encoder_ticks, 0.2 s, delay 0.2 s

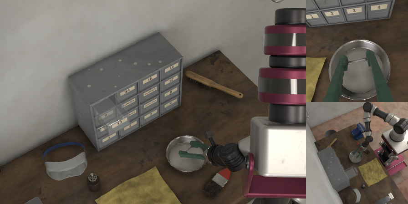R joints 72 87 49 134 1 -49 97, 514 -89 70, 74 13 -66, 17 -99 0, 45. Torso joints 323. Camera -264 580 1702, 51 -33 -80, -56 -83 -1
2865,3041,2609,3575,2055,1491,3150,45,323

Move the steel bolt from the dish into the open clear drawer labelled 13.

2866,3029,2614,3578,2054,1507,3145,41,323
